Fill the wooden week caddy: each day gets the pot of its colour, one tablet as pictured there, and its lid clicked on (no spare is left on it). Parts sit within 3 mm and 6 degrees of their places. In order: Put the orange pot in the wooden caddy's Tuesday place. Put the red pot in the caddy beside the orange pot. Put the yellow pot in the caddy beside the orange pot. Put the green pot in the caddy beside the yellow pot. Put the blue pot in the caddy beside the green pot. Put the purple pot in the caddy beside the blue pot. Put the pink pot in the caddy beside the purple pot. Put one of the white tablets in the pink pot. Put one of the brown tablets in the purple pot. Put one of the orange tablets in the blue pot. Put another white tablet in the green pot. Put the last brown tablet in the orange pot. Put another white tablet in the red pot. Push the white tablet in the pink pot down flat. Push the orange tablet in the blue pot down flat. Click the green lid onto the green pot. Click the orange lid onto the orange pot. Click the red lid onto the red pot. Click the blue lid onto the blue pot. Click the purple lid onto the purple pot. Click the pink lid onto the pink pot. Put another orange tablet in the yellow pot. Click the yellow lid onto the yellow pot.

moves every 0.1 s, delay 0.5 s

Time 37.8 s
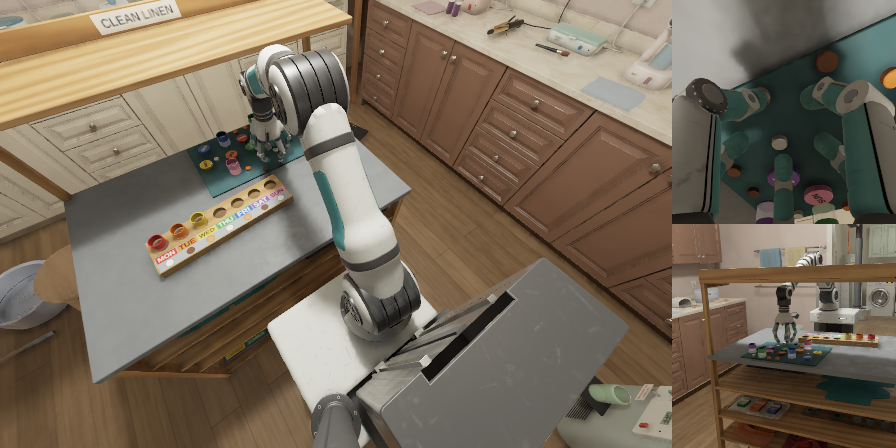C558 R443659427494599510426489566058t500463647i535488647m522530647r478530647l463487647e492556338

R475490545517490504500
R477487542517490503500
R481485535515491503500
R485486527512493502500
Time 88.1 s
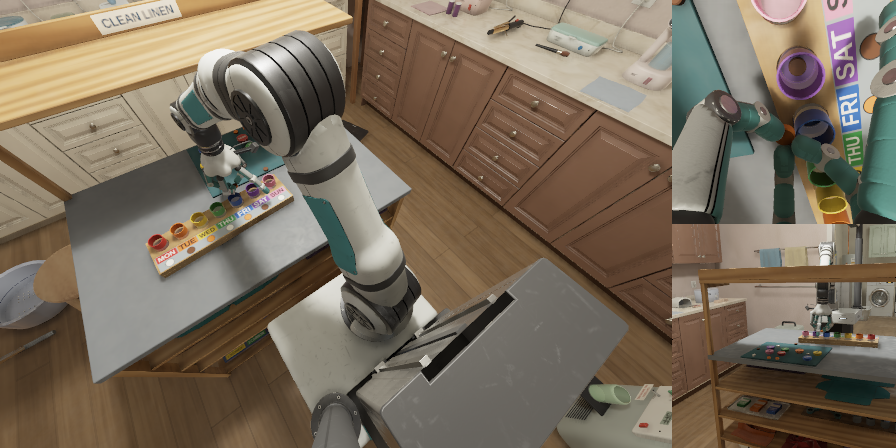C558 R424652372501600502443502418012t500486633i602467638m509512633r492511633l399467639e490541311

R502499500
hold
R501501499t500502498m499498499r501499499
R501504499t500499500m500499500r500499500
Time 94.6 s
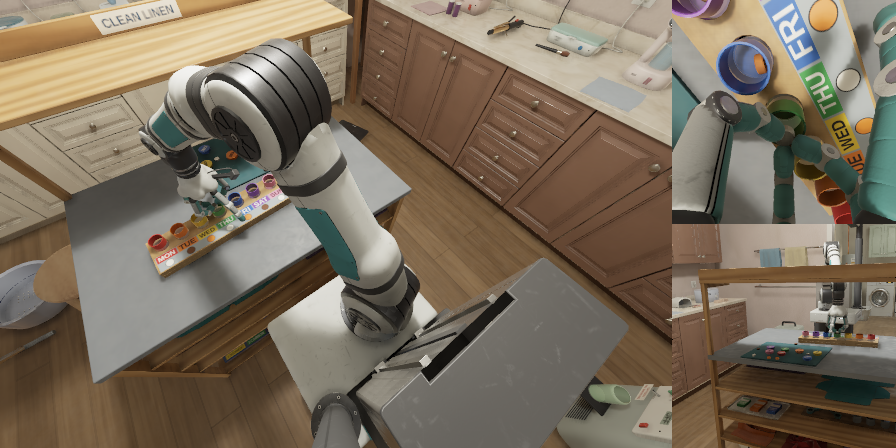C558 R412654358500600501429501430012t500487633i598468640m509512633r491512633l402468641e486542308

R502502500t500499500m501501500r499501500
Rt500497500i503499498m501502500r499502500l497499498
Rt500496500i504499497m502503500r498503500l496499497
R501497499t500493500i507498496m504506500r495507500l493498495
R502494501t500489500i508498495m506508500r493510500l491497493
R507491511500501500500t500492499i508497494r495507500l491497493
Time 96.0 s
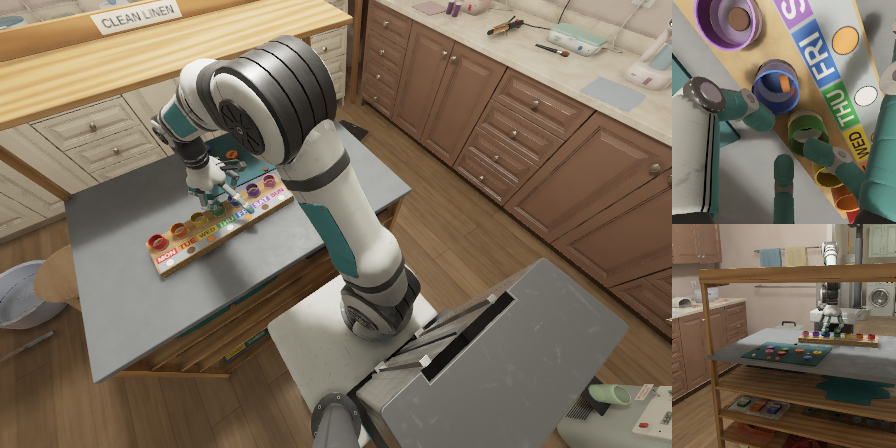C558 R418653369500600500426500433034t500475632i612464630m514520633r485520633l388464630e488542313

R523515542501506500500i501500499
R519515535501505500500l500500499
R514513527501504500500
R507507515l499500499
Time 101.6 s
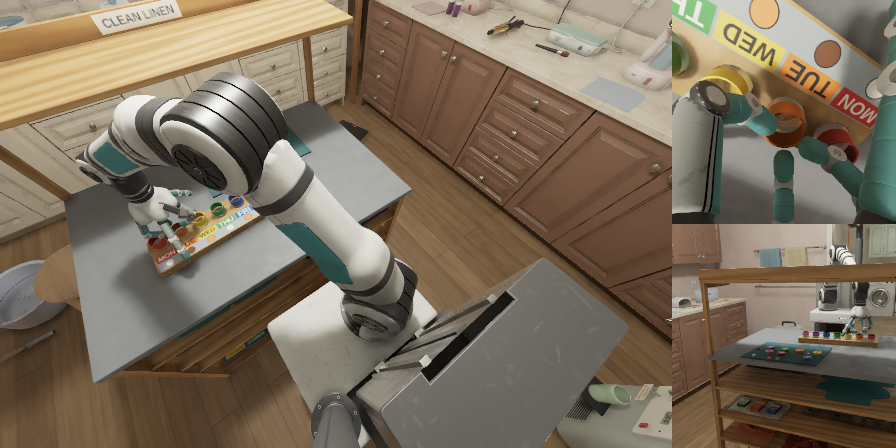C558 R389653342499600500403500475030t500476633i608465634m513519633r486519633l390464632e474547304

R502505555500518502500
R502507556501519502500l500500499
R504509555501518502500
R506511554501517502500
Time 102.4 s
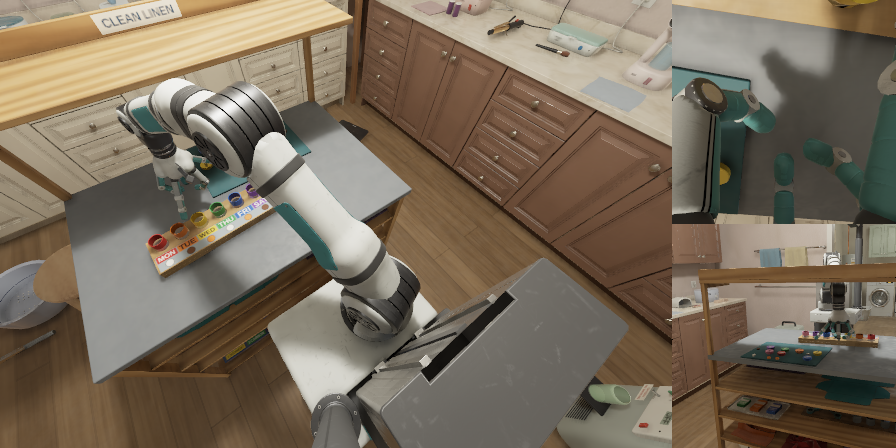C558 R388656379496600500402496517033t500475632i613463629m514520633r486520633l389464631e469559321

R505507545501509500500l496499496
R504505536500507500500
R503501520l497499498
R501500507501501501500
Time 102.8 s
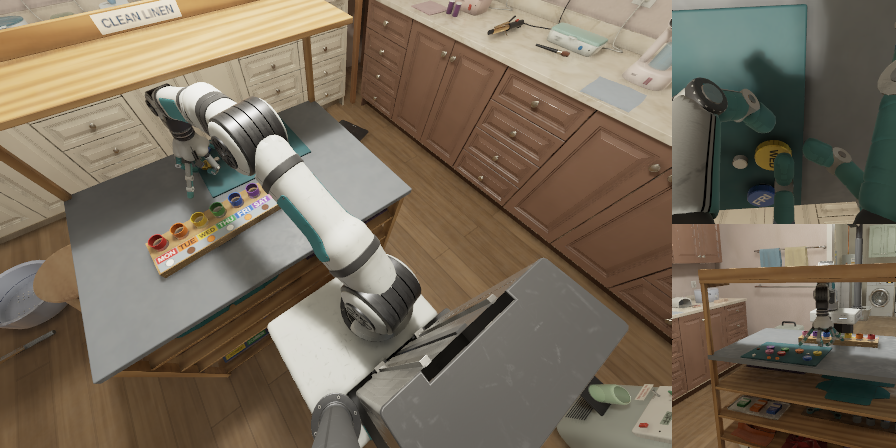C558 R391661406495600502409494542033t500475632i613463629m514520633r486520633l392465633e466575336

R501497500l496499496
Rl497499497
hold
R501500500t500501500m499499500r501499500
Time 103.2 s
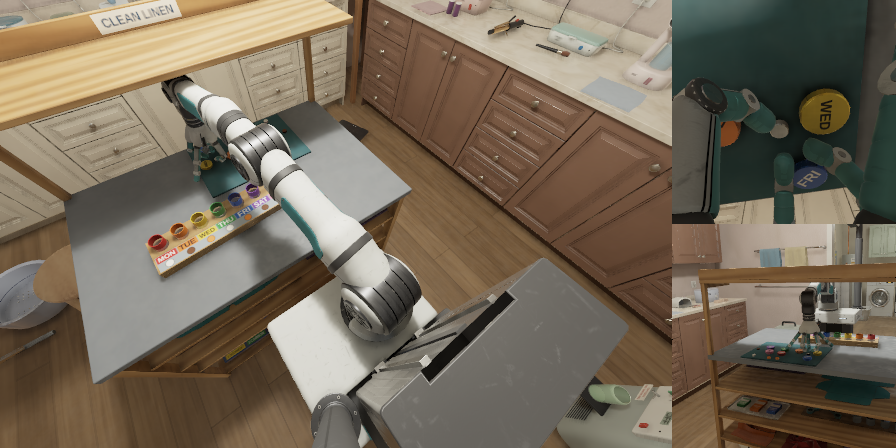C559 R392664421496600502414495551033t500475632i613463629m514520633r486519633l391465633e465594345

R501504500t500505500m497496500r503496500
R502509499
R502511499t500504501m497496500r503496500
R501508500t500504501m497496500r503495500
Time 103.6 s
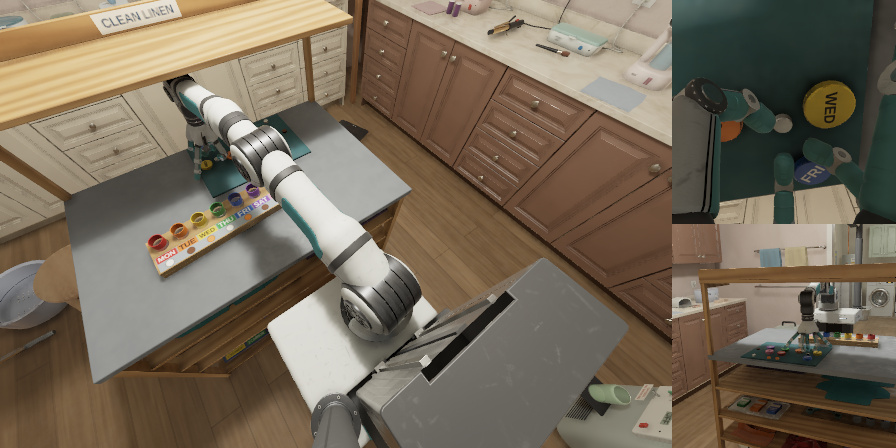C558 R392664421495600503414494551033t500475632i613463629m514520633r486519633l388464629e465593345

R501504500t500504500m497496500r503496500
R502500499t500505500m497496500r503495500
Rt500505500m497495500r503495500
Rt500501500m497495500r501499500
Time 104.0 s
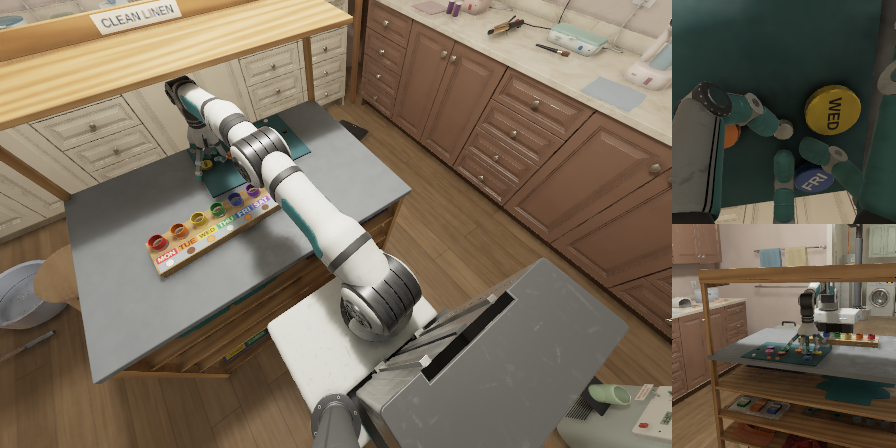C558 R392667421495600503414494551024t500480632i613463629m512516633r489516633l387464629e465594345

R501496500t500502498m499499498r501498498
R501493499t500503496i498501502m499498496r502497496l504501504
R501487496500497501500t500503498i496501504m500500498r502498498l506502505
R501482490501494502500i495502504l506502505
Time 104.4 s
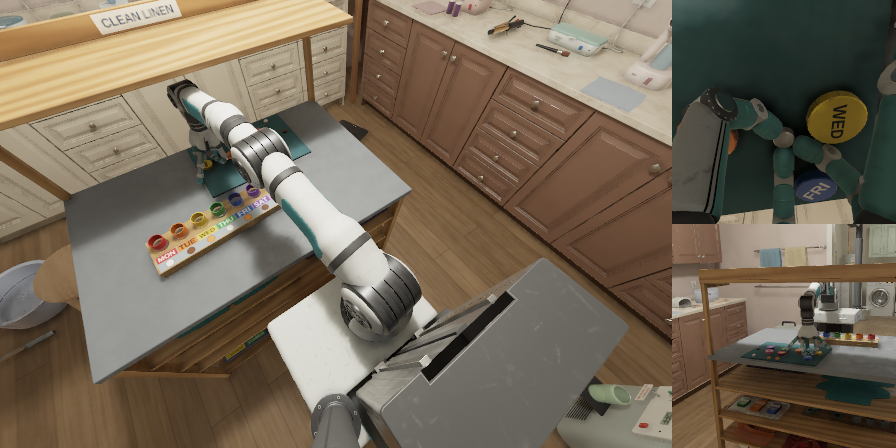C558 R392668421495600503414494551014t500485633i613463629m509512633r491512634l387464629e465594345

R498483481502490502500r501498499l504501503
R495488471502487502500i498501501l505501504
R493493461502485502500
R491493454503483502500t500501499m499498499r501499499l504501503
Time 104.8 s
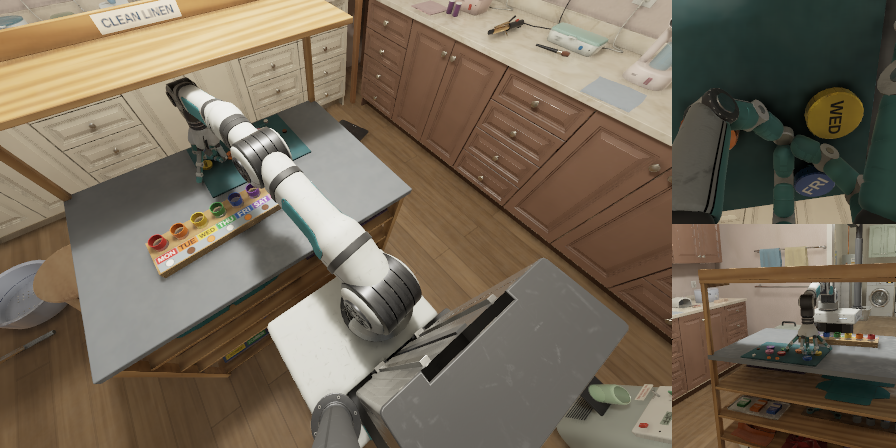C558 R392666421494600503413494550012t500485632i611464631m508511632r492511633l390464632e465593344

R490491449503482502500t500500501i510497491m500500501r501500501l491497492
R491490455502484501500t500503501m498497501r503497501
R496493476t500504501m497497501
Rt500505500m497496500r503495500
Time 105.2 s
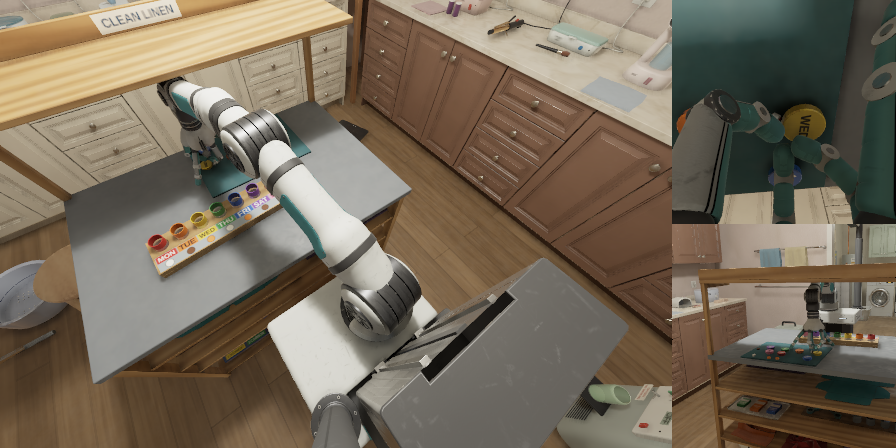C558 R390661409491599505406490533010t500487632i603467638m508511632r493509632l396466637e467576337

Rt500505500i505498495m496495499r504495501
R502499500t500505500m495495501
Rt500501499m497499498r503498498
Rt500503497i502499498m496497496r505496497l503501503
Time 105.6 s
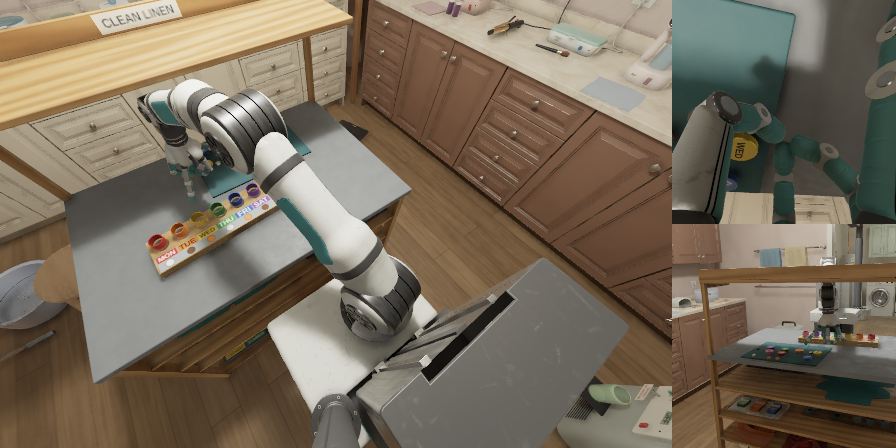C558 R385658393488599506402487513005t500490633i608465634m508509633r494508634l389464630e468564328

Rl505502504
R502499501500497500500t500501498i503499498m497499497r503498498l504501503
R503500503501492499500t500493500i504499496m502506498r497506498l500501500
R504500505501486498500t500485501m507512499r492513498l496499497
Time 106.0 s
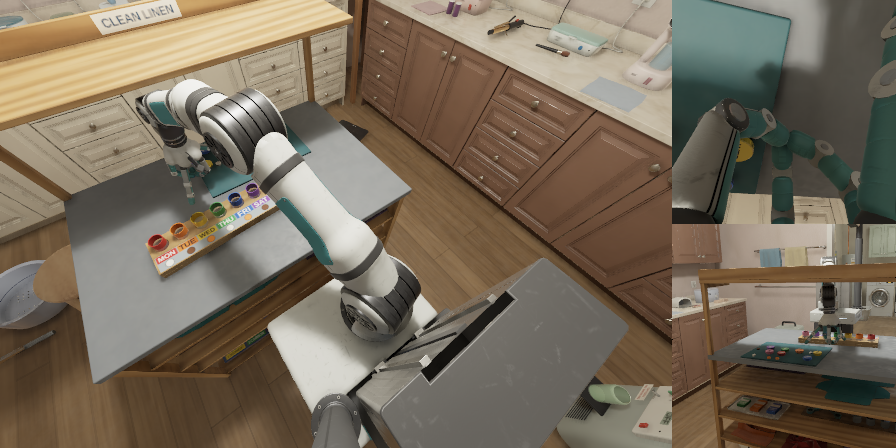C558 R386658393488599506402487513000t500493634i609465633m507506636r494505636l387463629e468565327

R504501507501483498500t500484500i503499497m508513499r492514500
R505501508502482498500m506509500r493511499
R505502508502482498500
R504500508501481499500
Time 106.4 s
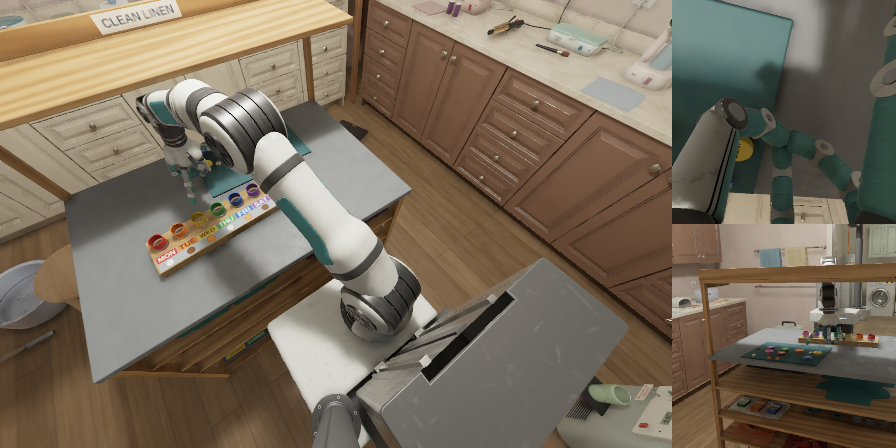C558 R386658393489599505401488508001t500491632i610464632m507507633r494505635l391465632e468565328

R505501508501481498500
R505501508501481498500r500501500
R505501507501482498500
R505501507501482499500
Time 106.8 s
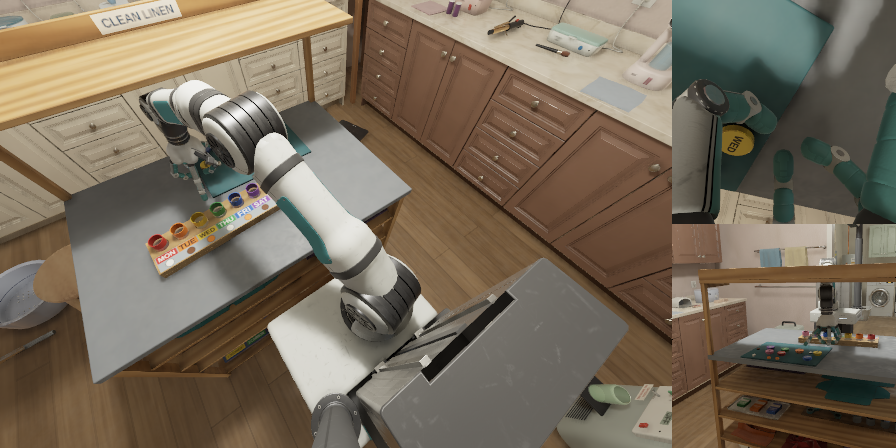C558 R387659397490599505402492482031t500476633i612464629m514519632r486518633l387464629e468567330

R505501507501482499500
R505501507501482498500
R504501507501482498500
R504501507501483499500
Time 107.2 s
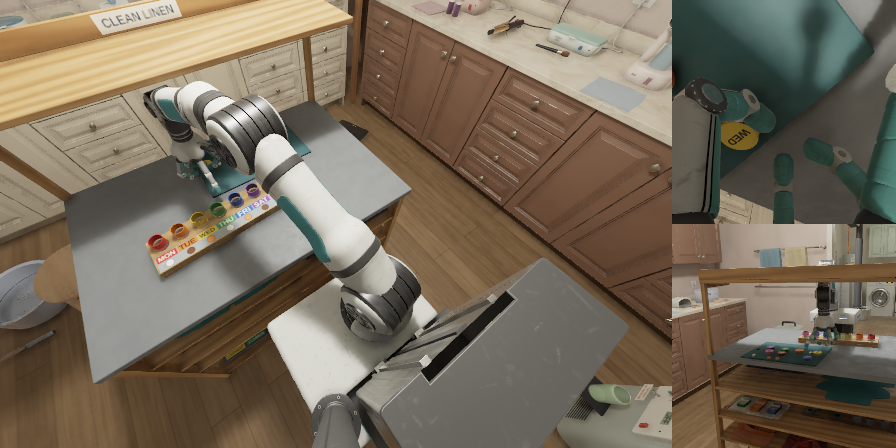C558 R389660400492600503411495455033t500475632i613464629m515519632r485520633l388464629e467570332

R504501507501483499500
R504500507501483498500
R505501507500482498500
R505501507500482499500
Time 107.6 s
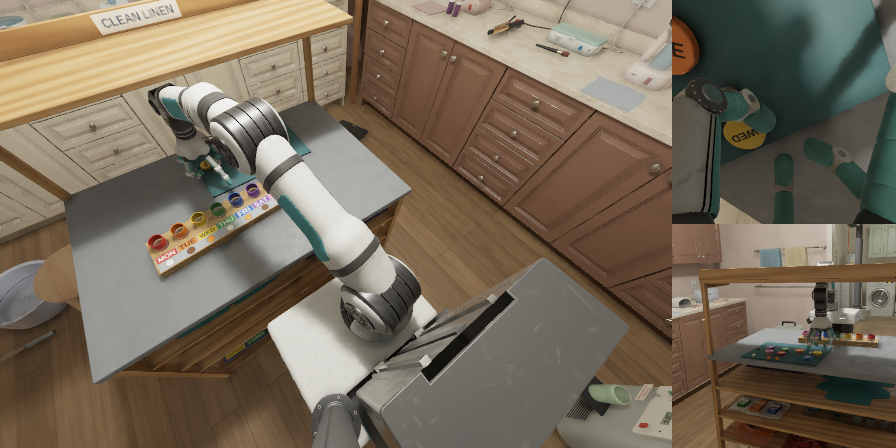C558 R390661403494600503426497433033t500475632i613464629m515519632r486520633l388464629e467572334

R505501507500482499500
R504500508501481499500
R505501508500481498500
R505501507500482498500
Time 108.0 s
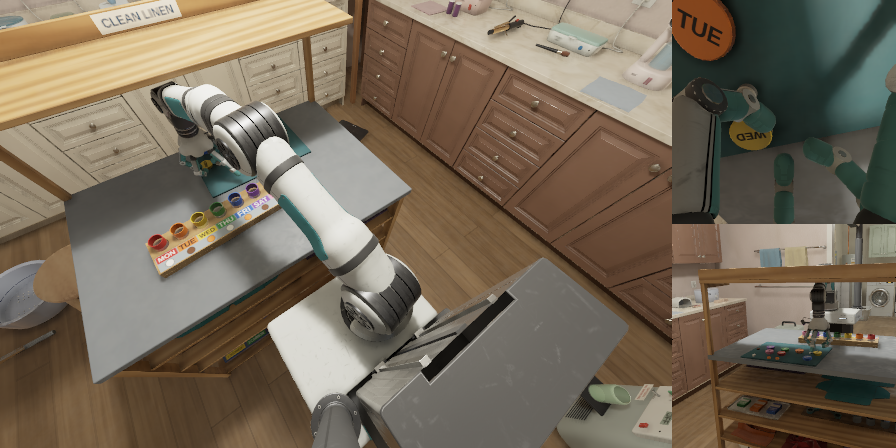C558 R392662406496600502446499416033t500475632i613464629m515519632r486520633l388464629e467575336

R505501508500482499500
R505501508500481499500
R505501508500481499500
R505501507500483499500
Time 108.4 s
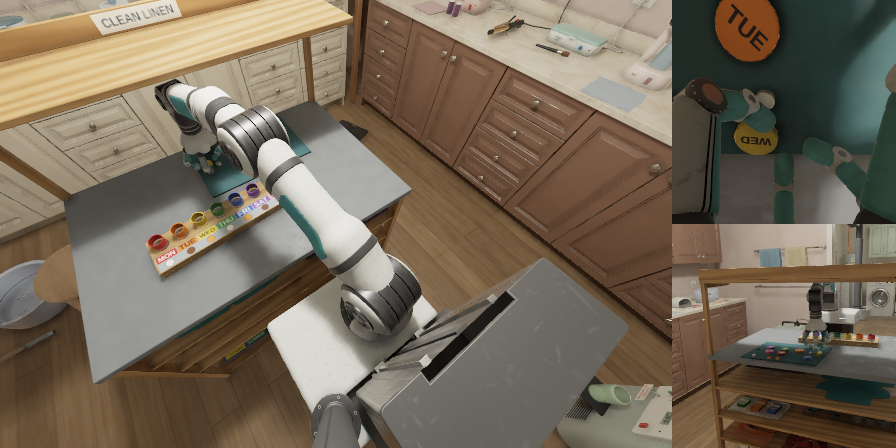C558 R393663410497600501471500404033t500475632i613464629m515519632r486520633l388464629e466579338

R504501505500486499500
R503500503500491500500
R502499501500496500500
hold
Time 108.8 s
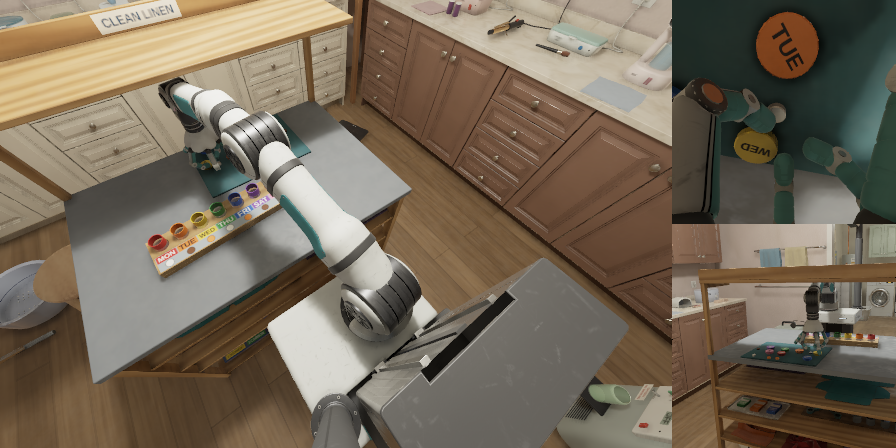C558 R395663413499600501499501400033t500475632i613464629m515519632r486520633l388464629e466583341

hold
R500502500500492500500
R500505501501485501500
R500506501501483501500
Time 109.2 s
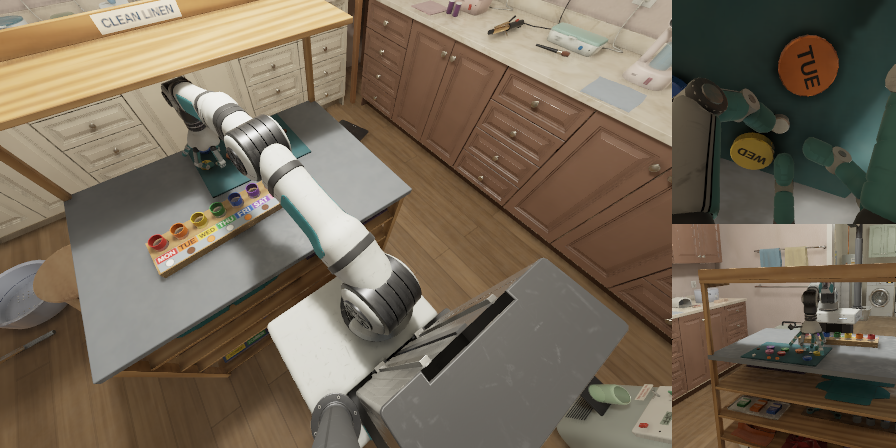C558 R396664415500600500513500401033t500475632i613464629m515519632r486520633l388464629e466585342

R500503501501484501500
R501502500501490500500
hold
hold
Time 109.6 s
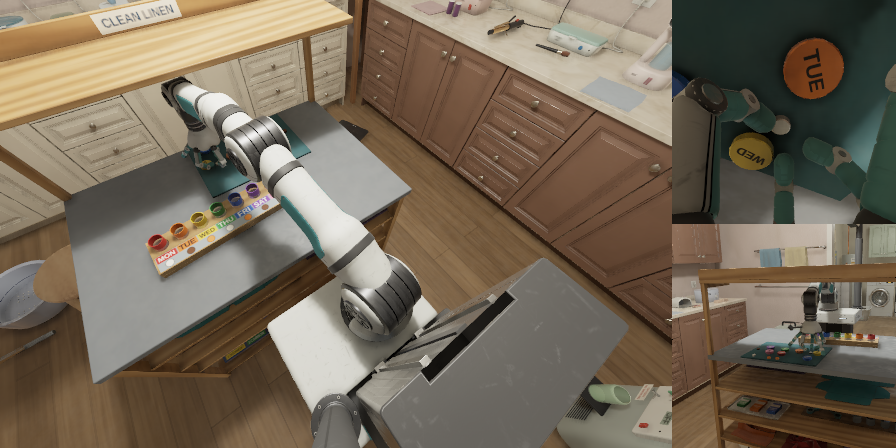C558 R395665415500600501524501403033t500475632i613464629m515519632r486520633l388464629e466586342

hold
hold
hold
R501501500500494501500t500502500m499499500r501498500
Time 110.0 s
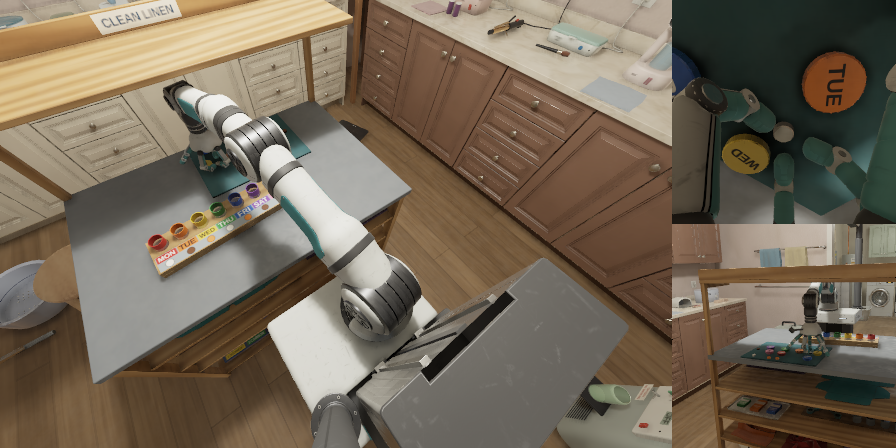C558 R395667415499600502538502408033t500475632i613464629m515519632r486520633l388464629e466586342

R501503500500489501500t500505500m497497500r503496500
R501503500500489501500r503496500
R501504500500491501500t500505500m497496500r503496500
Rt500504500m497496500r503496500
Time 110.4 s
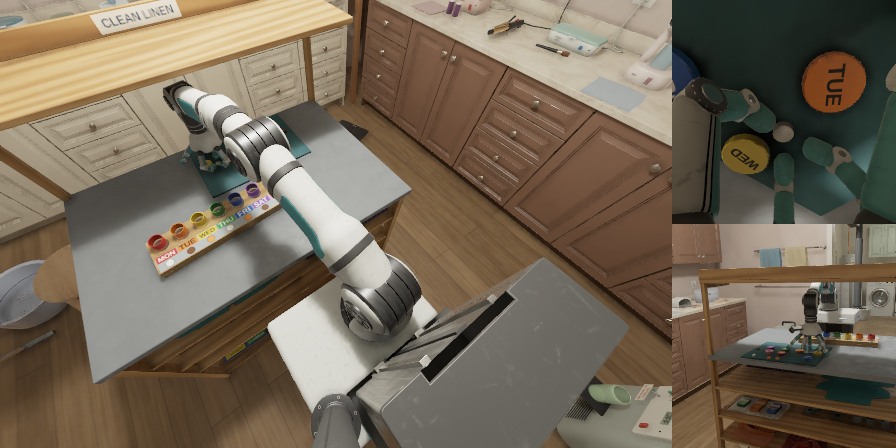C558 R395667415499600502538502408033t500475632i613464629m515519632r486520633l388464629e466586342

Rt500504500m497496500r503496500
R502498499500500500500t500505500m497496500r503496500
R502498499t500505500m497496500r503496500
R501495499t500503500m497496500r503495499
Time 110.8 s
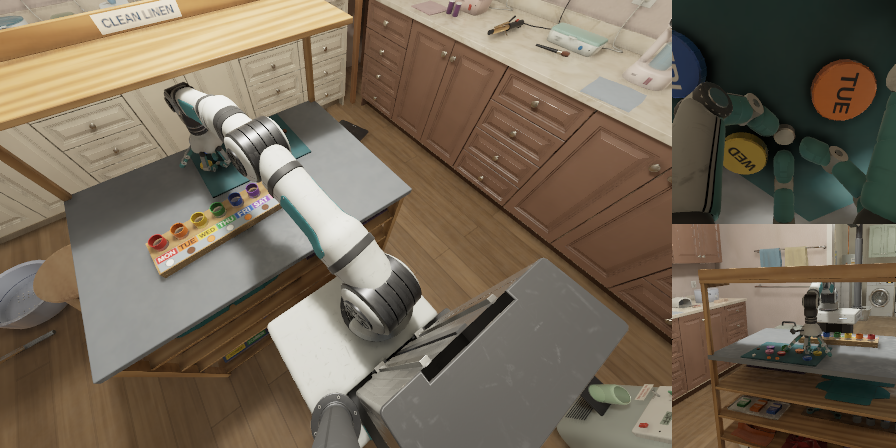C558 R395668415499600502551503414024t500480632i613463629m512516632r488516633l388464629e466586342

R501492498t500501498i499500501m499499498r501498498
R502488490500502500500t500502497i495502505m499498497r501499497l504501504
R503485480501505500500i494502505l506502505
R501483469501508501500t500504498i494502505m498497499r502498499l506502505
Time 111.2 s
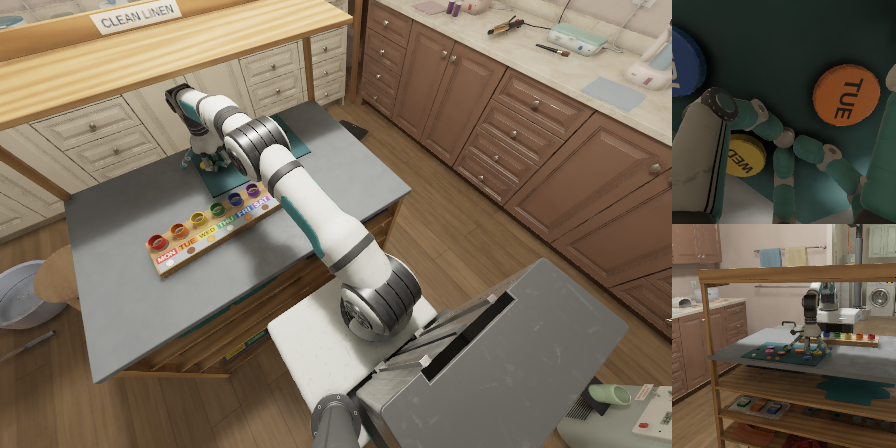C558 R395668415499600502552503415014t500485633i613463629m509512633r491512634l388464629e466586342

R498485461500509501500i495502504m498497499l505502504
R495486454500511500500i494502505l506502505
R493487449500513500500
R490487446499514500500
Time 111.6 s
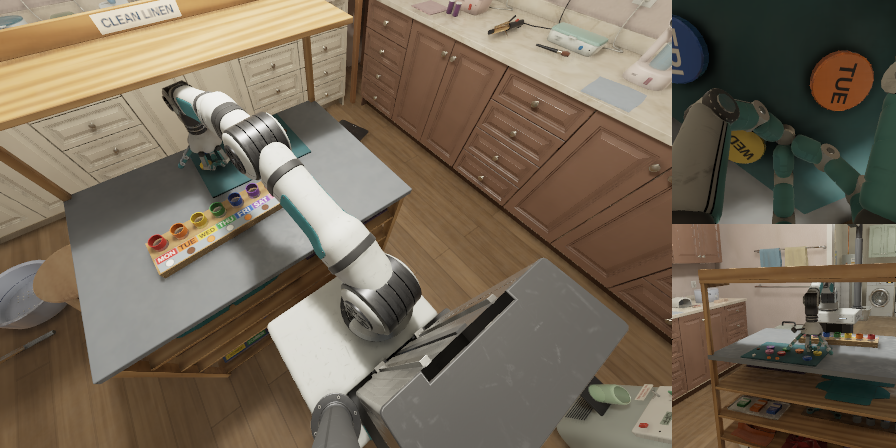C558 R395664411499600503550503413012t500486632i609464632m509512632r492511632l390464632e467579339

R489488446499514500500i499500501m498497497l501500500
R488489446499515500500
R488489446499515500500i501500499
R488490446498515500500i502499498l503501502
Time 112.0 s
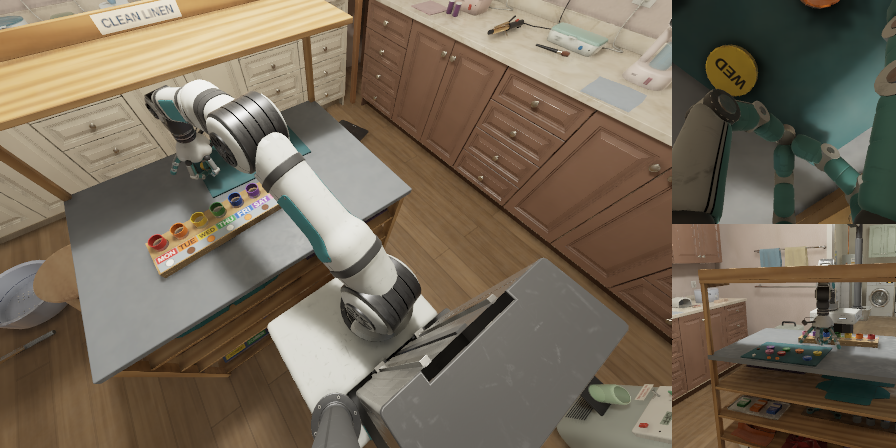C558 R393659393498600504535504406012t500486633i603467638m509512633r492511633l397467638e469565328

R487491446498515500500
R487493447498515500500
R487494448499513500500
R489497451499512500500
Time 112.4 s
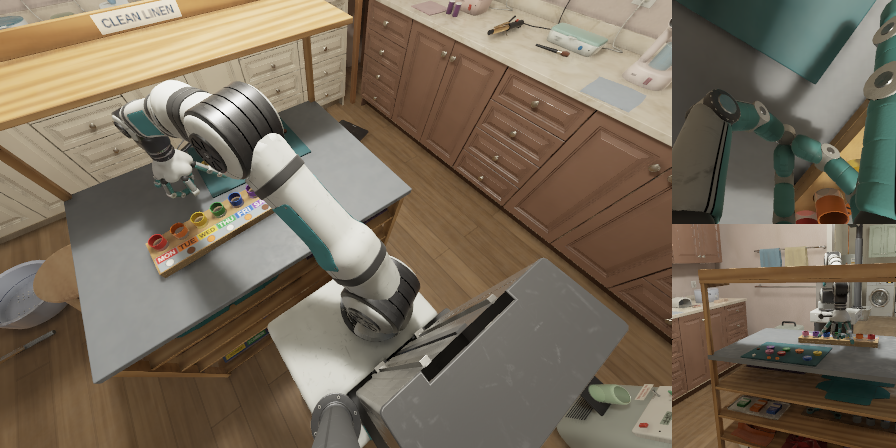C558 R387654370499600503514503401012t500486633i602467638m509512633r492511633l398467638e469556316

R490498456499510500500
R492503465499508500500
R494505474499506500500
R498504485
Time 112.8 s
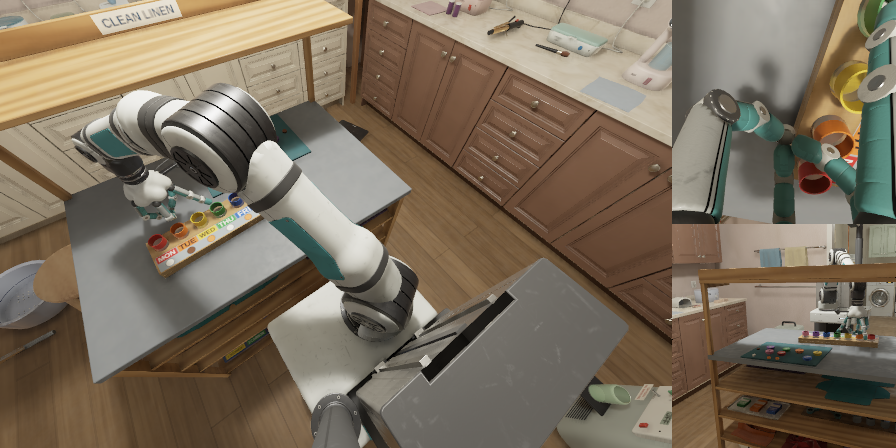C558 R381652347500600502492502400012t500486633i600467640m509512633r492511633l402468640e469552307

hold
hold
hold
hold
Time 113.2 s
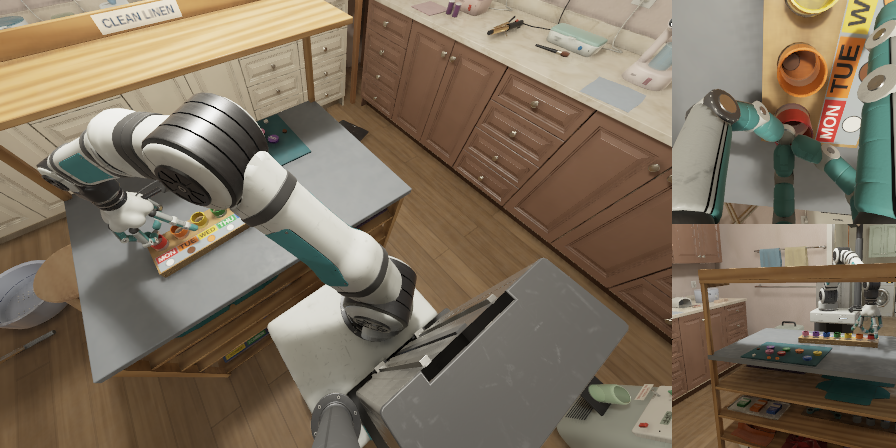C558 R377653332500600501480501402012t500486633i600467640m509512633r492511633l402468641e467552301

hold
hold
R501498501
hold
